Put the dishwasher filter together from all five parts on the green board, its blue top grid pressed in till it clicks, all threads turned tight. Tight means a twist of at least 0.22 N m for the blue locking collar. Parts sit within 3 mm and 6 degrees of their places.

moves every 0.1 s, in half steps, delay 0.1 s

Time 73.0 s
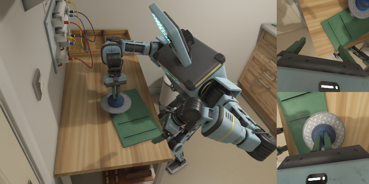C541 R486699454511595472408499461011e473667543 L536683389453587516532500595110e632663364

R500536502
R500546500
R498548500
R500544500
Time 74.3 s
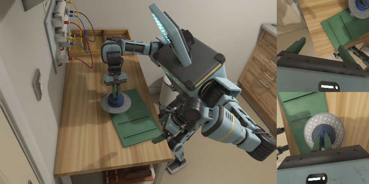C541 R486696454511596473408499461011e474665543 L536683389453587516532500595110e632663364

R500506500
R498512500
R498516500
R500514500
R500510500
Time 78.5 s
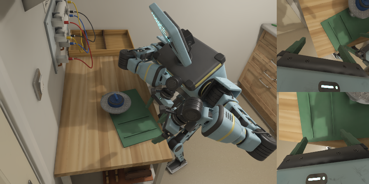C541 R537711438461590482454498589109e497661496 L536683389453587516532500595110e632662364

R498526500496514501500e507492495
R498508500498504500500e502498498
hold
hold
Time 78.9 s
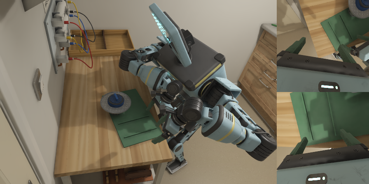C541 R536716438458589483462500593109e499662494 L536683389453587516532500595110e632663364

hold
hold
R502516498
R502532498502498500500
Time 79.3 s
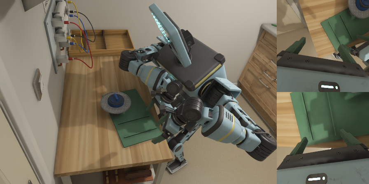C541 R536716438458589482462501593109e499662494 L536683389453587516532500595110e631663364

R502536498
R500530500
R500518500
hold
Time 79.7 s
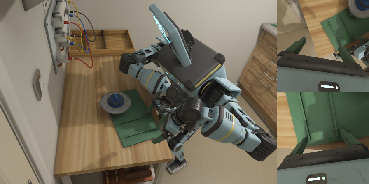C541 R537723437458589483461499592109e499666493 L536683389453587516532500595110e631663364

hold
R500498500500500500479
hold
R500500500
hold
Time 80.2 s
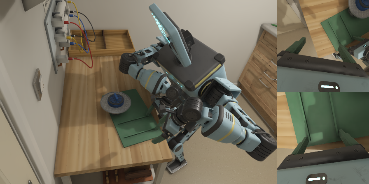C541 R537723437458589483461500592101e499666493 L536683389453587516532500595110e631663364

hold
hold
R478500500500502500500
R453500499500504500500
R439500500500506500500
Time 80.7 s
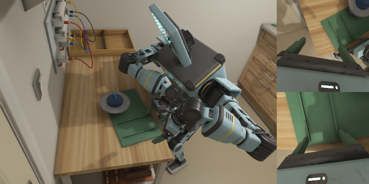C541 R534723437458589483462500592101e498666494 L536683389453587516532500595110e631663364

R439500500500506500500
R439500498500506500500
R439500498500506500500
R439500500500506500500
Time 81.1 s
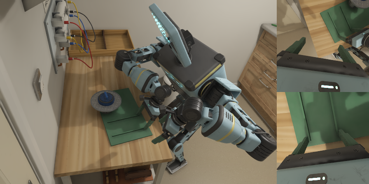C541 R521723437458589485465500594101e492666500 L536683389453587516532500595110e631663364

R441500501500506502500
R449500500500506502500e483492525
R457498500
R476498499
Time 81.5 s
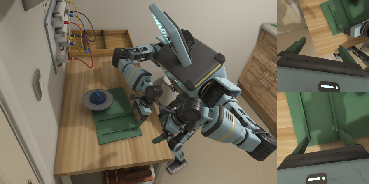C541 R509723437457589486469500595101e488666506 L536683389453587516532500595110e632663364

R492498500500500502510
hold
hold
R500502500500500500500
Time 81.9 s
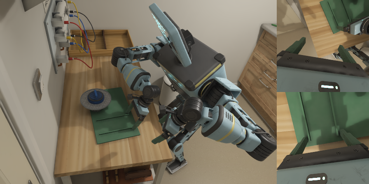C541 R507723437457589486469500595110e487666508 L536683389453587516532500595110e632663364

hold
R500500500
hold
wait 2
R505470503
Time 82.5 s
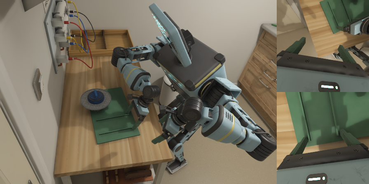C541 R507723437457589486469500595110e487666507 L536683389453587516532500595110e632663364

R513438509
R516416523
R515410538e501434527
R515410548e503420537
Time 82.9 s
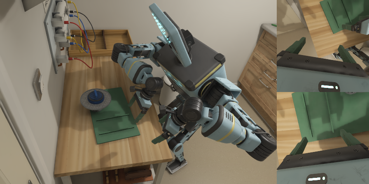C541 R509709441457589486469500595110e487660509 L536683389453587516532500595110e632663364

R515414550e502432539
R511432539e502454531 L500500500
R507454526
R503478515
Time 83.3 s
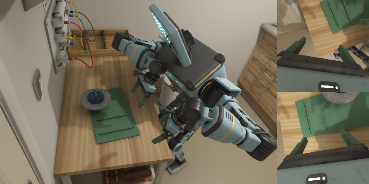C541 R512693450457589486469500595110e488645517 L536683389453587516532500595110e631663364

R501494504
R500500500
hold
hold
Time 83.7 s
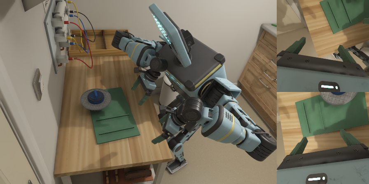C541 R512691451457589486469500595110e488644518 L536683389453587516532500595110e631663364

hold
hold
hold
hold
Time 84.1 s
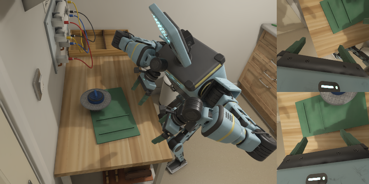C541 R512691451457589486469500595110e488644518 L536683389453587516532500595110e631663364

hold
hold
hold
hold
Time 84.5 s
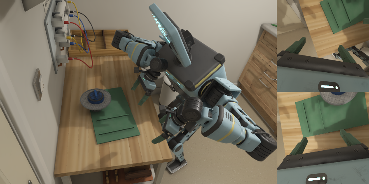C541 R512691451457589486469500595110e488644518 L536683389453587516532500595110e631663364

done
